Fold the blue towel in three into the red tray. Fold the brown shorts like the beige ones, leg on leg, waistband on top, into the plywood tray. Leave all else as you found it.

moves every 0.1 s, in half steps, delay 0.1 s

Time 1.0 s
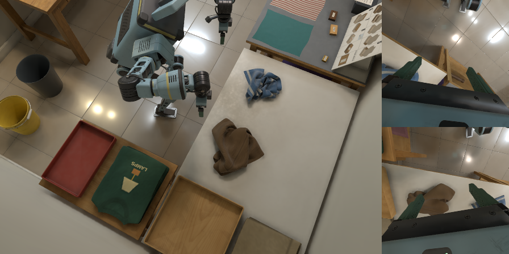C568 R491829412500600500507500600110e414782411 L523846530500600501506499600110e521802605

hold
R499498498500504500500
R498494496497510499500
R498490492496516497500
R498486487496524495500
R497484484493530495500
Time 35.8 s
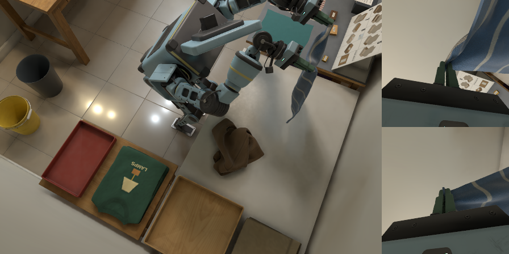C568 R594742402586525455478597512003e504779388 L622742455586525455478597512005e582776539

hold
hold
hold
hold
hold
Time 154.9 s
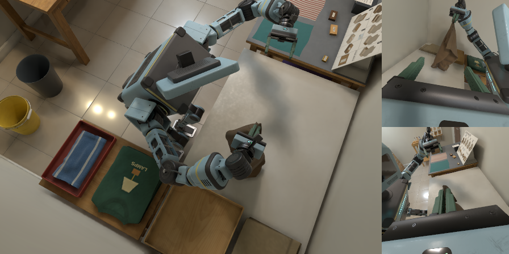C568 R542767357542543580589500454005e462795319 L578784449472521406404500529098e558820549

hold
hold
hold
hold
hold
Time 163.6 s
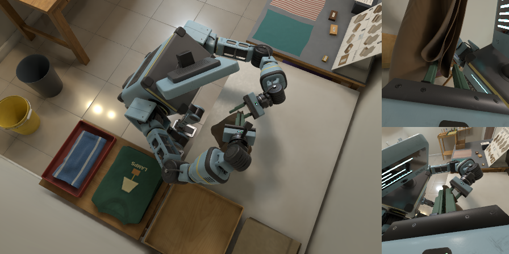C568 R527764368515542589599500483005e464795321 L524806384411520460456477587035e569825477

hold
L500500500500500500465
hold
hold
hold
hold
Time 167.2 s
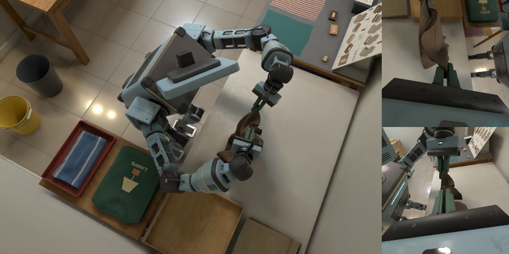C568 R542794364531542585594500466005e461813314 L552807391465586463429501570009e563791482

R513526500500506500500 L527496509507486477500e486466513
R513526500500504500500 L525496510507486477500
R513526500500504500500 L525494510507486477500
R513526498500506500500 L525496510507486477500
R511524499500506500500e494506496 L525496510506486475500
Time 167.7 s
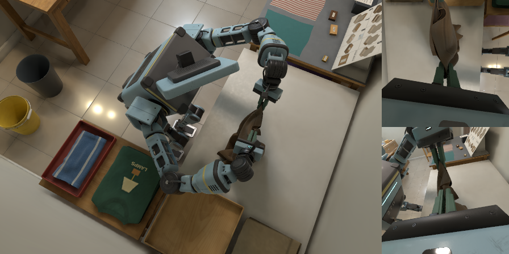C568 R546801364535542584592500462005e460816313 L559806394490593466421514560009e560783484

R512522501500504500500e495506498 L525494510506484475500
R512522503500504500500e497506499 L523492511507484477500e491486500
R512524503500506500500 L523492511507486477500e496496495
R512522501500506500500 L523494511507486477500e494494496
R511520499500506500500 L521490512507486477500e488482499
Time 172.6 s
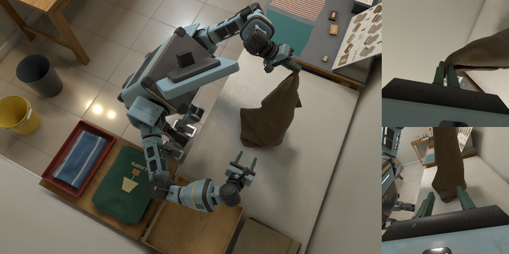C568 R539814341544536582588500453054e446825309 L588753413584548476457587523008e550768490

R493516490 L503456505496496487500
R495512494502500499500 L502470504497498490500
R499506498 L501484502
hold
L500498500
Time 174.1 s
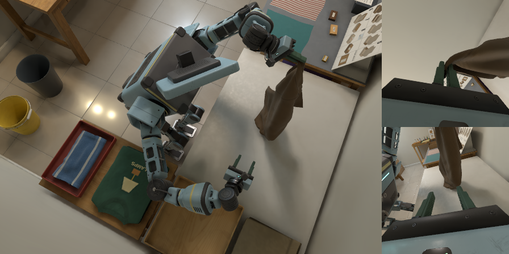C568 R539817339544534583588500453054e444827308 L590745414589540477464591519008e549767490

hold
hold
hold
hold
hold
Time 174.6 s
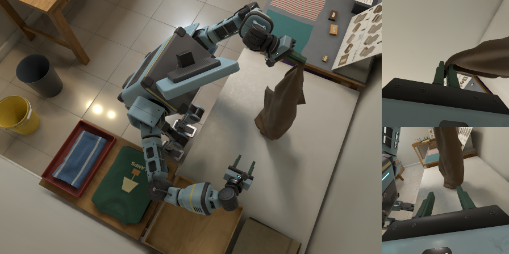C568 R539817339544534583588500453054e444827308 L590745414589540477464591519008e549767490

hold
hold
hold
hold
hold
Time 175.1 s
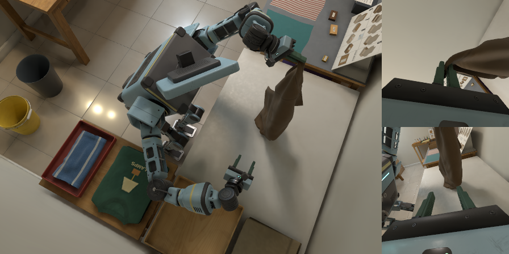C568 R539817339544534583588500453054e444827308 L590745414589540477464591519008e549767490

hold
hold
hold
hold
hold
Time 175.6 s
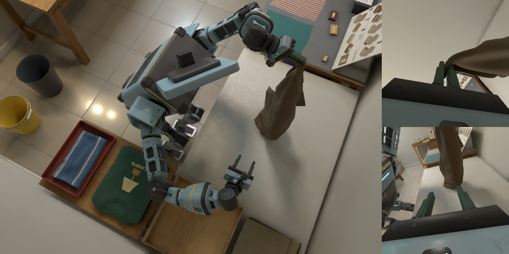C568 R539817339544534583588500453054e444827308 L590745414589540477464591519008e549767490

hold
hold
hold
hold
hold
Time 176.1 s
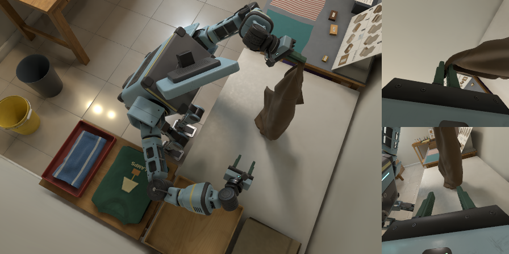C568 R539817339544534583588500453054e444827308 L590745414589540477464591519008e549767490

hold
hold
hold
hold
hold
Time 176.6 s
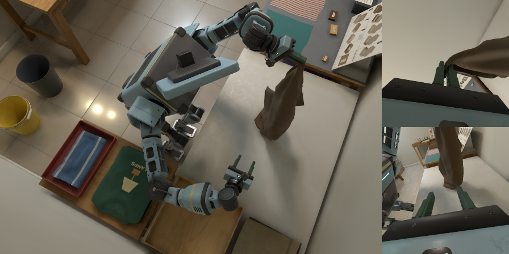C568 R539817339544534583588500453054e444827308 L590745414589540477464591519008e549767490

hold
hold
hold
hold
hold
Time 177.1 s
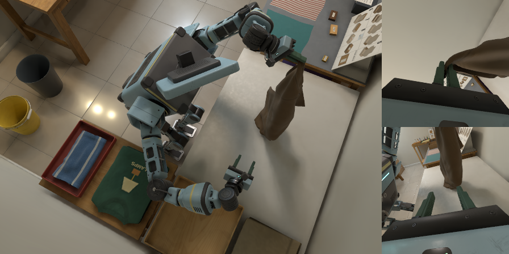C568 R539817339544534583588500453054e444827308 L590745414589540477464591519008e549767490

hold
hold
hold
hold
hold
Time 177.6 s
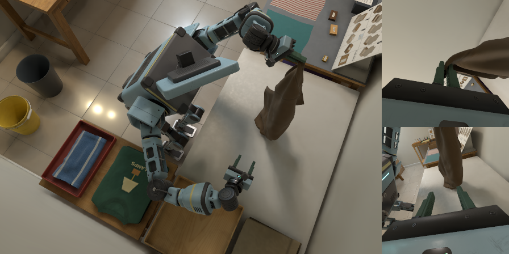C568 R539817339544534583588500453054e444827308 L590745414589540477464591519008e549767490

hold
hold
hold
hold
hold
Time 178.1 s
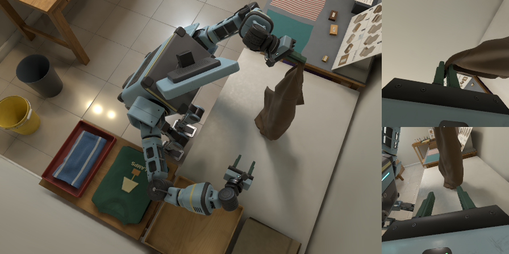C568 R539817339544534583588500453054e444827308 L590745414589540477464591519008e549767490

hold
hold
hold
hold
hold
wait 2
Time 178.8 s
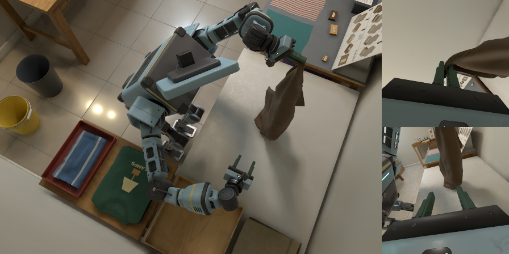C568 R539817339544534583588500453054e444827308 L590745414589540477464591519008e549767490

hold
hold
hold
hold
hold
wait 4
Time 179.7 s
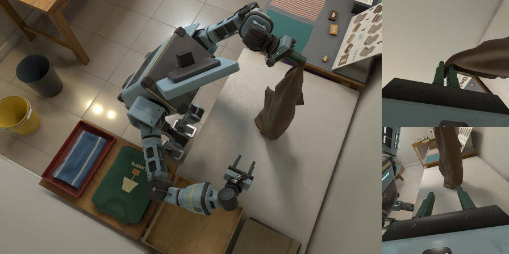C568 R539817339544534583588500453054e444827308 L590745414589540477464591519008e549767490

hold
hold
L498498501499504498500
R499498503 L498496501499508498500e513512505
R499496503 L499494503497514499500e520520506
R501494502 L501492502497518499500
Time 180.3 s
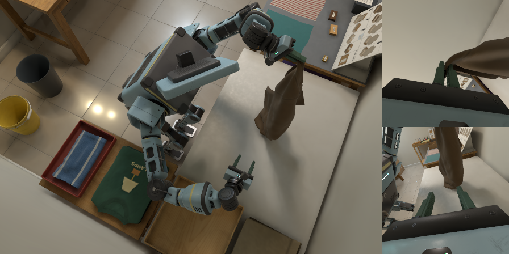C568 R538817340544534583588500453054e444826308 L589744414588540473465591520008e550768491

R500494504502500499500 L499492503499520498500
R500494504 L497490504499522498500e519520515
R500494504 L497492504499522498500e523528511
R501494506 L498494501497522499500e520524513
R501494506502500499500 L496492502497522499500
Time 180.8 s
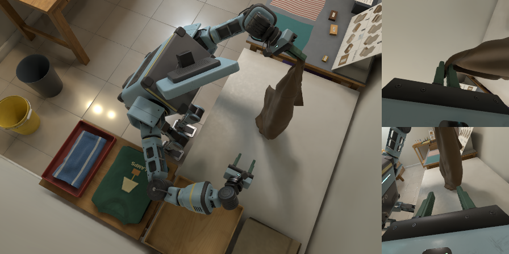C568 R539815341544534583589500453054e444826308 L589742415580538453471592526008e556775495

R500494504 L495490503499522498500
R498494505 L492492502499522498500
R499494507 L495492503497522499500
R501496506 L495494503497522499500
R501496506502500499500 L495494503497522499500
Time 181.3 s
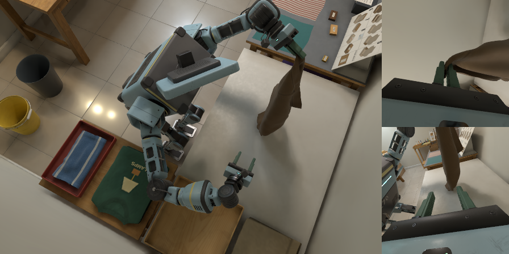C568 R539814342544533584588500453054e444826308 L588741415568536437478593530008e559779500

R501496506 L492492502497524499500
R498496505 L491494500499524498500
R499496507 L492494502499522498500
R499496507502500499500 L492492502497522499500
R501496506 L491494500497522499500
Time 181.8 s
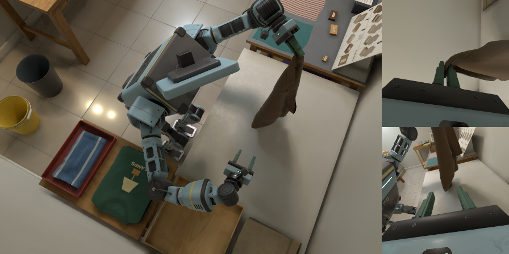C568 R539813344544531584588500453054e444826308 L586739416553534423486594532008e562782503

R501496506 L491494500497522499500
R500496509 L489494501497522499500
R500496509502500499500 L489494501497522499500
R499498507 L489494501497522499500
R499498507502500499500 L489496501498522501500
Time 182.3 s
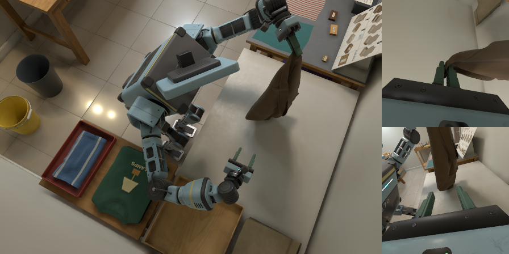C568 R539812346544530584588500453054e444826308 L583738416536532412494594532008e563786504

R500496509 L488496499498522501500
R500496509502500499500 L487494500498522501500
R500496509 L486496502498522501500
R501498511502500499500 L486496502497522499500
R501498511503500496500 L487496500497522499500
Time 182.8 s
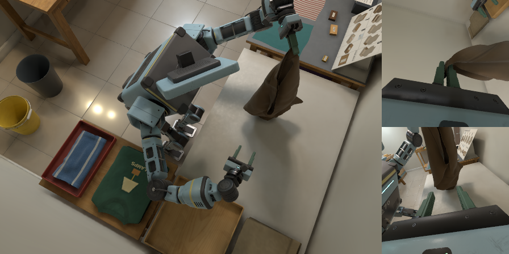C568 R539811349545529585588500453054e444826308 L579737416516531406501595531008e565788502

R501498511 L487494500498524501500
R499498512502500499500 L485496501498524501500
R499498512e497494499 L483496502498522501500
R501498511502500499500 L486496502498522501500
R499496512 L483496502498522501500
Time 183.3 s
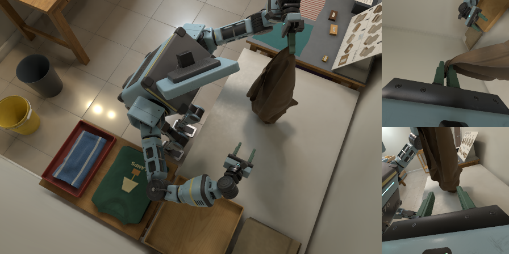C568 R539810352545527585588500453054e443826308 L575736416495529404507596529008e565790499

R499498512502500499500 L483496502498522501500
R499498512502500499500 L483496502497522499500
R499498512502500499500 L485496501497520499500
R501498511502500499500 L487498500500518500500
R500500509 L489498501500514500500
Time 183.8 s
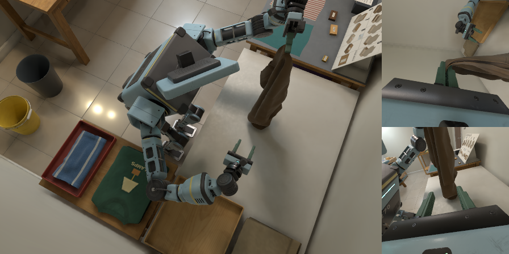C568 R539810355545525586588500453054e443827308 L571735416476528407513596525003e565789495

R501500506 L490498503498510501500
L494498501498506501500
hold
hold
hold
